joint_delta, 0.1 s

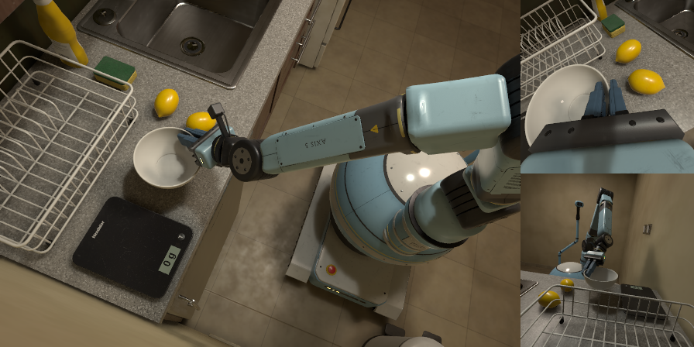R joints 52 25 -21 116 -108 24 -35, 312 -701 1008, -22 -81 -55, -94 32 -10, 13. Camera 660 -472 1734, -42 -5 -91, -36 93 11

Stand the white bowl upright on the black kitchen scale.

R500501505494491492504487
